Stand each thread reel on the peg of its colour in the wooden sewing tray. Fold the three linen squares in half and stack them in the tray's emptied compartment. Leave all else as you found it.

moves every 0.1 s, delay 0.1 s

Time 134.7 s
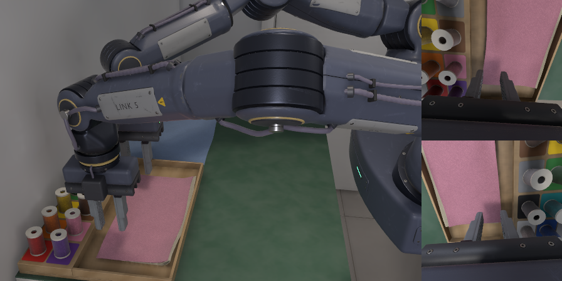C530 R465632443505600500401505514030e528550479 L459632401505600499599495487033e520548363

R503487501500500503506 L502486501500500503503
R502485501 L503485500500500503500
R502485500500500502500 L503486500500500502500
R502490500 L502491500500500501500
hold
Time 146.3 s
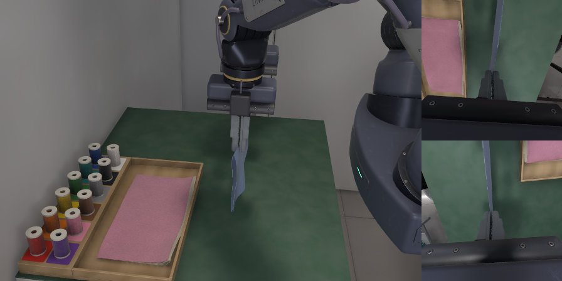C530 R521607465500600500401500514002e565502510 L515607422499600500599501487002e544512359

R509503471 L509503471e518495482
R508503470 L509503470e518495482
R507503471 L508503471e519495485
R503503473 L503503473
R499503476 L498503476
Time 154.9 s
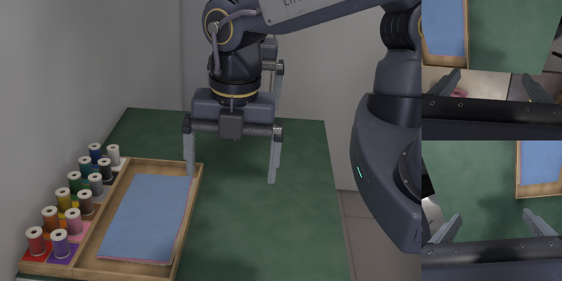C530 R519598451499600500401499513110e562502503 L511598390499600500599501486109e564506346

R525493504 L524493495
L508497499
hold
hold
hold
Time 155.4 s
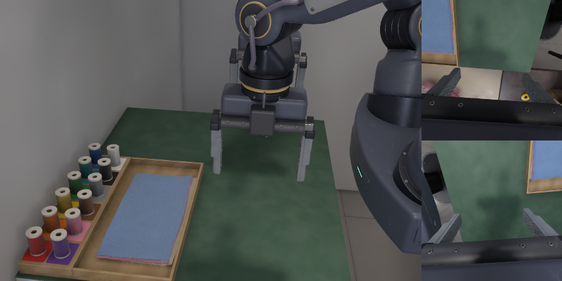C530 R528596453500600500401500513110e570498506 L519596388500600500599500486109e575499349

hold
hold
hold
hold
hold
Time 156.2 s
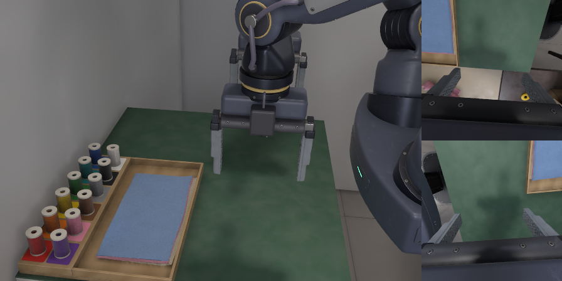C530 R528596453500600500401500513110e570498506 L519596388500600500599500486109e575499349

done
